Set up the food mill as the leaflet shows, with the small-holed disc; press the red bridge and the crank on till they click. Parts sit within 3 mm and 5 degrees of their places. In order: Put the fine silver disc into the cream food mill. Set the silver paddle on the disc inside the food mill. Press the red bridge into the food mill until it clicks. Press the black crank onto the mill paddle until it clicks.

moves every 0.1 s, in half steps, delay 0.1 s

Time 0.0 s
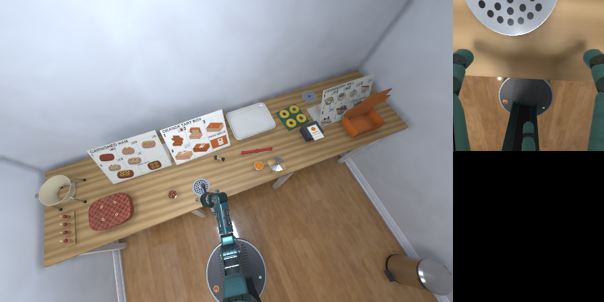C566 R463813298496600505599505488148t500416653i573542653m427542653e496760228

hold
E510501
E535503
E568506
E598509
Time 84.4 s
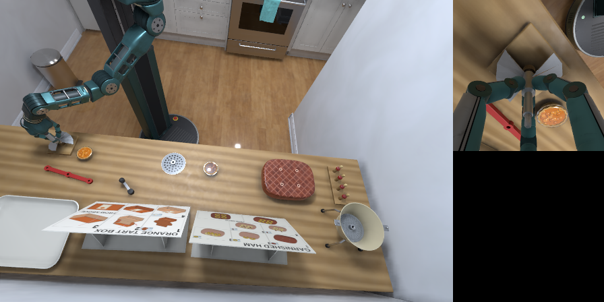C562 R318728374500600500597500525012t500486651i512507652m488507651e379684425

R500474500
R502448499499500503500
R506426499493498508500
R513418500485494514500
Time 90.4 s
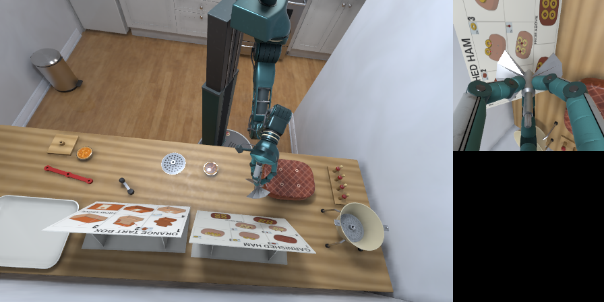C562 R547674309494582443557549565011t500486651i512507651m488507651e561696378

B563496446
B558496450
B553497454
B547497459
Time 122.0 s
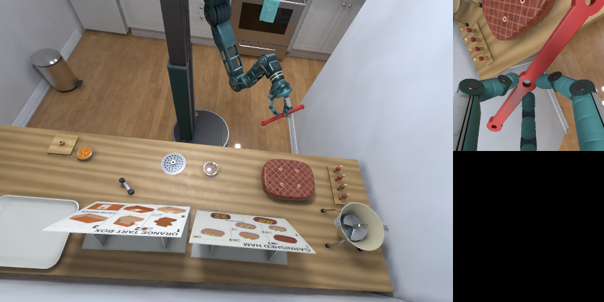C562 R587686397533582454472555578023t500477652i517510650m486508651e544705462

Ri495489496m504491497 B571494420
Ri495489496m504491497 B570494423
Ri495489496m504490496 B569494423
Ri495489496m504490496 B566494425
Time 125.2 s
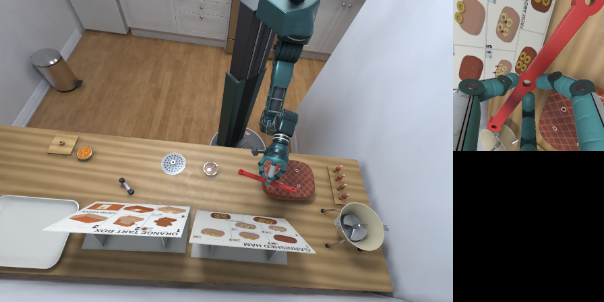C562 R557687318490582444537555575023t500477652i517510650m486508651e574705397

Ri495489496m504491497 B519499455
Ri495489496m504491497 B521499449
Ri495489496m504491497 B522499443
Ri495489496m504490496 B524499439
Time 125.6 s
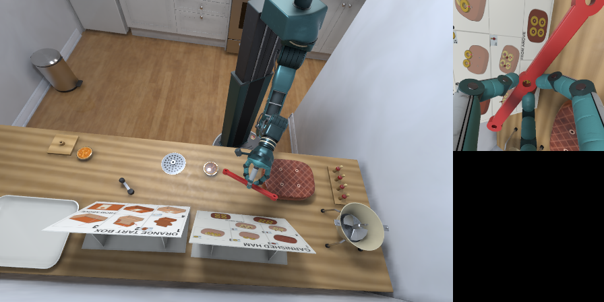C562 R538687314481582447548555568023t500477652i517510650m485508651e567705390

R499500502i495489496m504490496 B526499434
Ri495489496m504490496 B528498430
Ri495489496m504491497 B529498426
R498500499i495489496m504491497 B530498424
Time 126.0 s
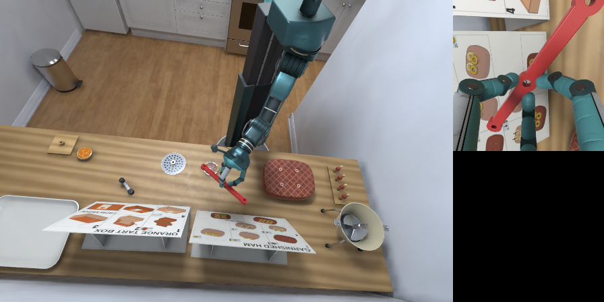C562 R511687315469582452562555555023t500477652i517510650m486508651e557705381

R498500499i495489496m504491497 B530498423
Ri495489496m504491496 B531498421
Ri495489496m504490496 B531498420
Ri495489496m504490496 B531498420
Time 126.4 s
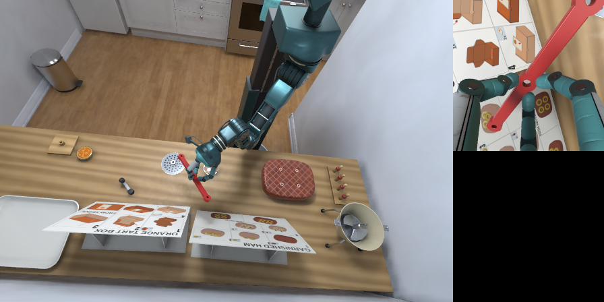C562 R482687322458582461574555538023t500477652i517510650m486508651e543705375

Ri495489496m504491497 B530498420
Ri495489496m504491497 B529498422
Ri495489496m504491497 B528498425
Ri495489496m504491497 B527498429
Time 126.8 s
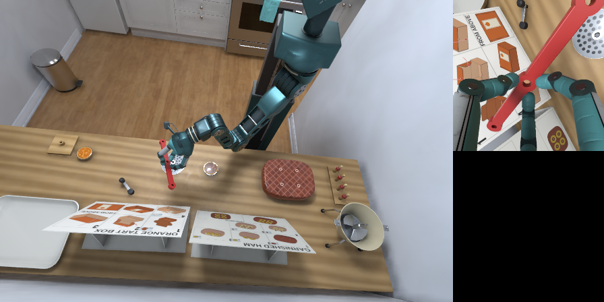C562 R457687336450582473581555519023t500477652i517510650m485508651e529705373

Ri495489496m504491497 B526498433
Ri495489496m504490496 B524498437
Ri495489496m504490496 B522498443
Ri495489496m504490496 B520498448
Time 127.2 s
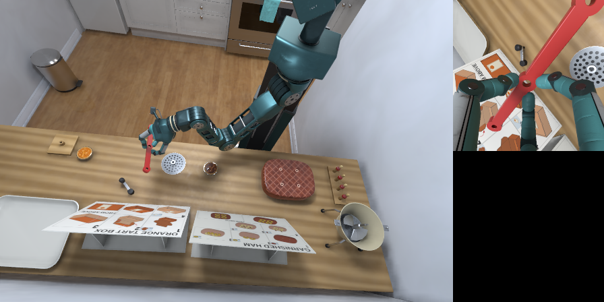C562 R439687351446582483583555503023t500477652i517510650m486508651e517705373

Ri495489496m504491497 B518499455
R502500499i495489496m504491497 B515499461
Ri495489496m504491497 B512499468
R502498499i495489496m504491496 B509499474
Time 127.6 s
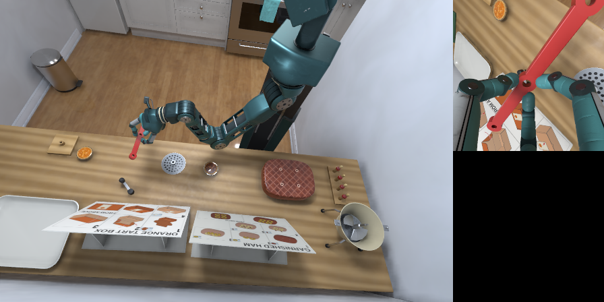C562 R430687362444582490583555493023t500477652i517510650m485508651e510706374

Ri495489496m504490496 B507499481
Ri495489496m504491496 B504499487
R502500499i495489496m504491497
Ri495489496m504491497
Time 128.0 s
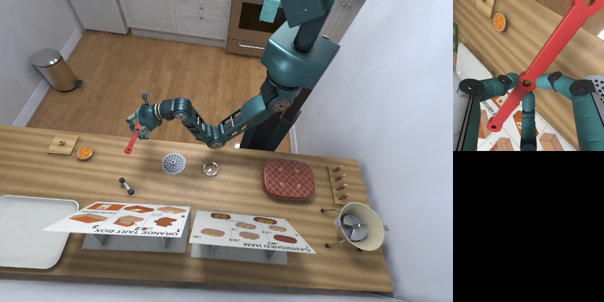C562 R427687365444582492583555490023t500477652i517510650m486508651e508705375

R502498499i495489496m504491497
Ri495489496m504491497
Ri495489496m504491497
R500500500i495489496m504491497
